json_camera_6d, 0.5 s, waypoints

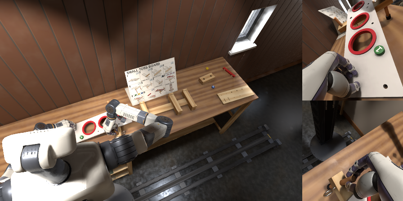R -241 207 1290, 22 45 86, -67 72 -20, 8, tips 15 33 124, 24 56 126, 6 56 125, -9 40 59, -21 40 54. L -574 219 1404, 23 45 86, -77 63 -13, 14, tips 15 -32 124, 21 -61 125, 4 -62 125, -12 -62 121, -27 -64 109. Base. Camera 1362, 6 -54 -84
{"right": {"position": [-0.241, 0.207, 1.290], "rotation": [0.711, 0.531, -0.462, -0.667, 0.717, -0.202], "gripper": 0.008, "thumb": [0.015, 0.033, 0.124], "index": [0.024, 0.056, 0.126], "middle": [0.006, 0.056, 0.125], "ring": [-0.009, 0.040, 0.059], "little": [-0.021, 0.040, 0.054]}, "left": {"position": [-0.574, 0.219, 1.404], "rotation": [0.599, 0.631, -0.493, -0.767, 0.630, -0.125], "gripper": 0.014, "thumb": [0.015, -0.032, 0.124], "index": [0.021, -0.061, 0.125], "middle": [0.004, -0.062, 0.125], "ring": [-0.012, -0.062, 0.121], "little": [-0.027, -0.064, 0.109]}, "base": [0.000, 0.000, 0.000]}

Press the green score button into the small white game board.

{"right": {"position": [-0.254, 0.210, 1.288], "rotation": [0.716, 0.526, -0.459, -0.661, 0.722, -0.204], "gripper": 0.000, "thumb": [0.015, 0.046, 0.120], "index": [0.023, 0.048, 0.123], "middle": [0.006, 0.050, 0.122], "ring": [-0.010, 0.041, 0.056], "little": [-0.021, 0.042, 0.051]}, "left": {"position": [-0.587, 0.229, 1.403], "rotation": [0.599, 0.631, -0.493, -0.767, 0.628, -0.129], "gripper": 0.018, "thumb": [0.013, -0.029, 0.125], "index": [0.021, -0.063, 0.125], "middle": [0.003, -0.061, 0.125], "ring": [-0.012, -0.062, 0.121], "little": [-0.027, -0.064, 0.109]}, "base": [0.000, 0.000, 0.000]}
